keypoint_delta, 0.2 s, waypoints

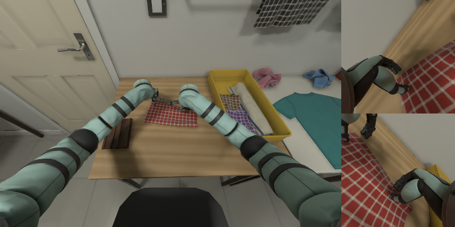R 73 528 419, -1 100 -9, 17 9 98, 15, tips 13 26 104, 18 53 105, 4 54 106. L -89 536 490, 0 100 3, -14 3 -99, 43, tips 13 -12 104, 18 -67 106, 3 -67 105. Base. Head 0 46. Camera 550, 0 81 59, 100 0 0

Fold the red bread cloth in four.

R501500499502502515498500493t501505499i500496499m500497499 L500500500501500505499500496t500500500i500500500m500500500 B500500500
